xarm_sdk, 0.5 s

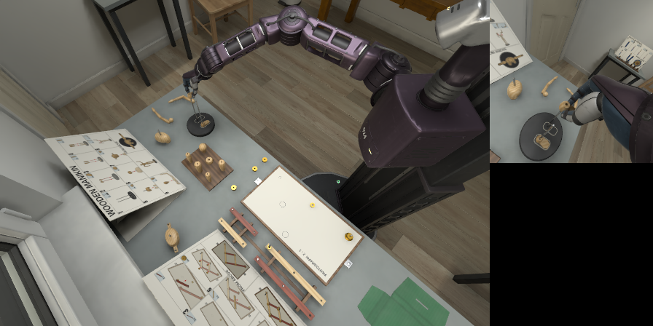R 679 -309 903, 16 19 -97, 75 -66 -1, 4, tips 13 28 105, 13 52 105, 5 37 54, -8 36 48, -18 34 44. Base. Camera 480 363 1606, 0 -46 -89, -100 3 -2
arm.set_servo_cartesian([679.5, -309.3, 902.7, -179.5, -14.5, 48.6])
arm.set_gripper_position(44)
arm.move_thumb(13.1, 27.9, 104.8)
arm.move_index(13.0, 52.4, 105.5)
arm.move_middle(5.4, 37.0, 54.3)
arm.move_ring(-8.4, 35.8, 48.0)
arm.move_little(-18.1, 34.2, 43.8)
base.move(0.0, 0.0, 0.0)

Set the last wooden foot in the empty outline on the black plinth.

arm.set_servo_cartesian([679.2, -309.2, 881.3, -179.5, -14.6, 48.6])
arm.set_gripper_position(0)
arm.move_thumb(14.2, 36.0, 102.7)
arm.move_index(13.8, 44.9, 103.1)
arm.move_middle(5.3, 37.0, 54.6)
arm.move_ring(-8.6, 35.6, 47.8)
arm.move_little(-17.8, 34.2, 43.8)
